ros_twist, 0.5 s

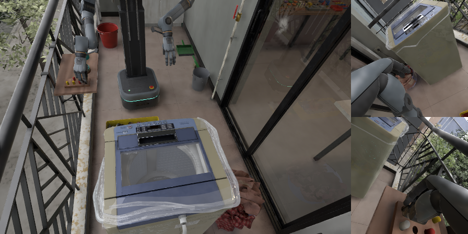R 635 -416 862, 7 -2 -100, 94 -33 8, 5, tips 17 37 124, 24 57 125, 6 58 125, -13 40 64. L 620 116 946, 0 0 -100, -100 0 0, 96, tips 17 13 122, 29 -106 123, 6 -107 125, -18 -107 121. Base. Camera 1742 -236 1770, -58 25 -77, 29 95 9

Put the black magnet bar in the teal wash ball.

right_twist: {linear: {x: -0.004, y: -0.001, z: 0.082}, angular: {x: 0.00, y: 0.00, z: 0.00}}
right_gripper: {position: 0.000}
right_thumb: {thumb_x: 0.000, thumb_y: 0.000, thumb_z: 0.000}
right_index: {index_x: 0.000, index_y: 0.000, index_z: 0.000}
right_middle: {middle_x: 0.000, middle_y: 0.000, middle_z: 0.000}
right_ring: {ring_x: 0.000, ring_y: 0.000, ring_z: -0.005}
left_twist: {linear: {x: 0.000, y: 0.000, z: 0.000}, angular: {x: 0.00, y: 0.00, z: 0.00}}
left_gripper: {position: 0.096}
left_thumb: {thumb_x: 0.000, thumb_y: 0.000, thumb_z: 0.000}
left_index: {index_x: 0.000, index_y: 0.000, index_z: 0.000}
left_middle: {middle_x: 0.000, middle_y: 0.000, middle_z: 0.000}
left_ring: {ring_x: 0.000, ring_y: 0.000, ring_z: 0.000}
cmd_vel: {linear: {x: 0.000, y: 0.000}, angular: {z: 0.000}}
